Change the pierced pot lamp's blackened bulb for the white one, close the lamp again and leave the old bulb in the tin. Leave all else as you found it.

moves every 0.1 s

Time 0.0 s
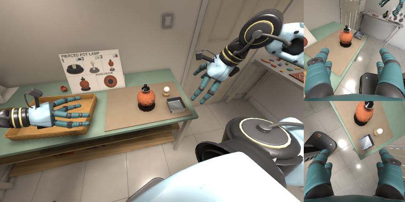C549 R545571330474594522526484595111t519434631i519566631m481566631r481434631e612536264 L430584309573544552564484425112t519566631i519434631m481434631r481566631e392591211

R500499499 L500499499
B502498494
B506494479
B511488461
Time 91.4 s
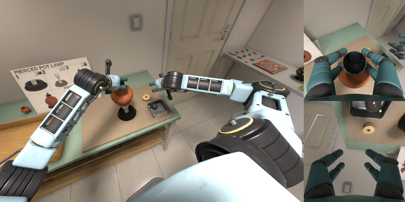C549 R507607374476567570410513458050t519467631i519533631m481533631r481467631e593567310 L456589357512562577599500485032t519524631i519476631m481472632r481528632e416582251

hold
hold
hold
hold
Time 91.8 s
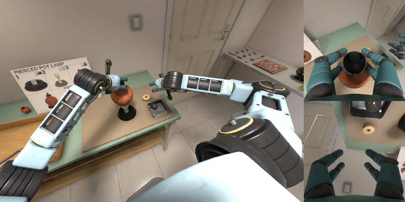C549 R507607374476567570410512458050t519467631i519533631m481533631r481467631e592567310 L456589357511562577599500485032t519524631i519476631m481472632r481528632e416582251

R499498498
hold
hold
hold
R500499498 L500511497
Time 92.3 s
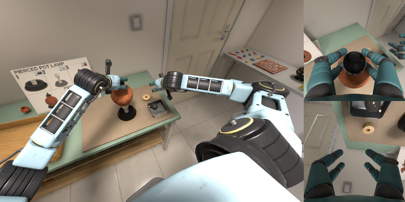C549 R507607374476567570410512458050t519467631i519533631m481533631r481467631e592567310 L456589357511562577599500485032t519524631i519476631m481472632r481528632e416582251

L500525496
L500539496
L500545497
L500543497
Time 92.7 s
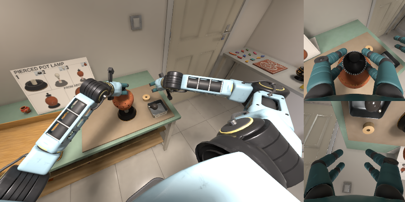C549 R507607374476567570410512458050t519467631i519533631m481533631r481467631e592567310 L456600357511562577599500485032t519524631i519476631m481472632r481528632e416587248

L500538497e505516492
L500527497e505512494
L500519498e504508497
L500512498e503505498
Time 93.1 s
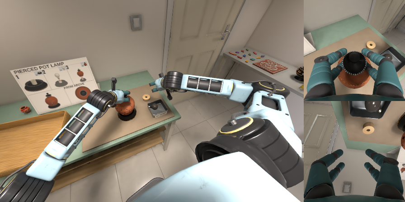C549 R507607374476567570410512458050t519467631i519533631m481533631r481467631e592567310 L456611357511562577599500485032t519524631i519476631m481472632r481528632e418591246

L500509498
L499506498
hold
hold
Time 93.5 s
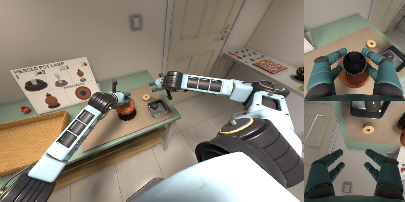C549 R507606374476567570410512458050t519467631i519533631m481533631r481467631e592567310 L456614357512562577599500485032t519524631i519476631m481472632r481528632e418592245

hold
hold
Lt500513500i500487500m500530487r500470487
Lt500518500i500482500m500523491r500476491
Li500484500m500521492r500479492
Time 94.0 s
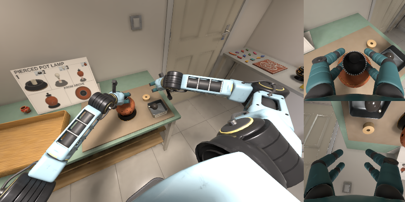C549 R507607374476567570410512458050t519467631i519533631m481533631r481467631e592567310 L456614357512562577599500485051t519534631i519467631m481472631r481528631e418592245

L500499499m500519493r500481493
Lm500516494r500483494
Lm500514495r500485495
Lm500511496r500488496
Lm500509497r500490497
Lm500507498r500493498
Lm500505499r500495499
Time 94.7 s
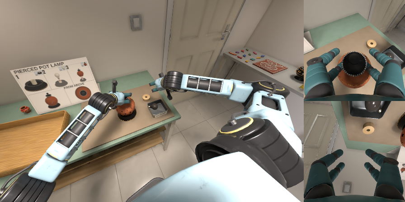C549 R507607374476567570410512458050t519467631i519533631m481533631r481467631e592567310 L456614357512562577599500485067t519542631i519458631m481470630r481530630e418592245

Lm500502500r500497500
Lm500500501r500500501
Lm500498501r500502501
Lm500496501r500504501
Lm500494501r500505501
Lm500491500r500508500
Lm500492500r500508500
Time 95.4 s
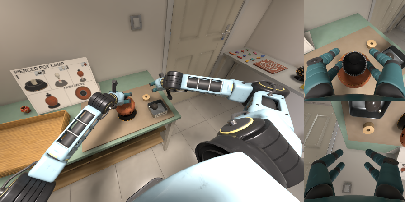C549 R507607374476567570410512458050t519467631i519533631m481533631r481467631e592567310 L456614357511562577599500485067t519542631i519458631m481463631r481536631e418592245

Lm500494500r500507500
hold
Lm500498500
L499496494
L498488485
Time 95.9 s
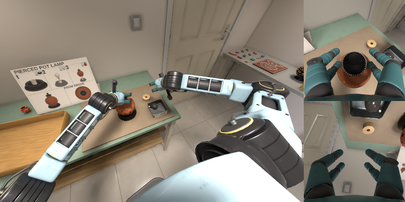C549 R507607374476567570410512458050t519467631i519533631m481533631r481467631e592567310 L456614357511562577599500485067t519542631i519458631m481459631r481541631e418592245

L494480473
L489474463
L482473457
L475475455
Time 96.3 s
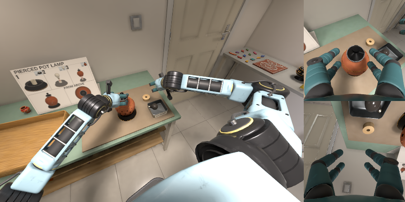C549 R507607374476567570410512458050t519467631i519533631m481533631r481467631e592567310 L453606346511562578599500485067t519542631i519458631m481458631r481542631e410593239

L469478456
L467480457e471499466
L470483461
L475486467
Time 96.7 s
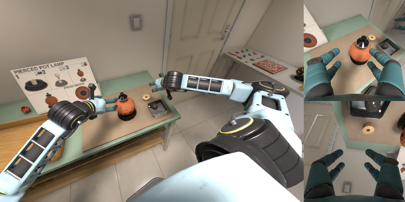C549 R507607374476567570410512458050t519467631i519533631m481533631r481467631e593567310 L443599332511562578599500485067t519542631i519458631m481458631r481542631e400593227

L482490476
hold
L496497494
hold
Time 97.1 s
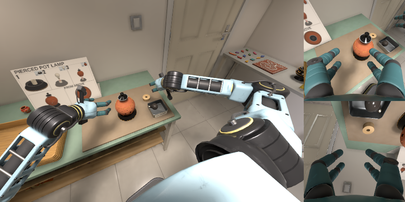C549 R507607375476567570410512458050t519467631i519533631m481533631r481467631e593567310 L438597327512562578599500485067t519542631i519458631m481458631r481542631e397592222

hold
hold
hold
hold
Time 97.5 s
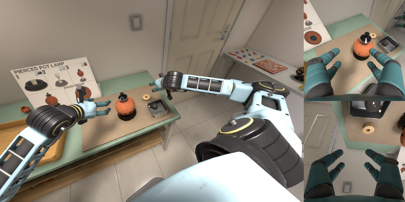C549 R507607374476567570410512458050t519467631i519533631m481533631r481467631e592567310 L438597326511562577599500485067t519542631i519458631m481458631r481542631e397592222

hold
hold
hold
hold
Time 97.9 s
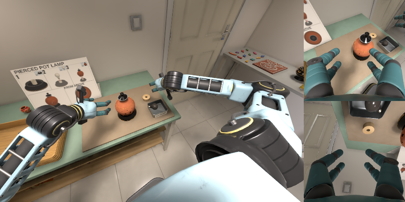C549 R507607374476567570410512458050t519467631i519533631m481533631r481467631e592567310 L438597326511562577599500485067t519542631i519458631m481458631r481542631e397592222

done
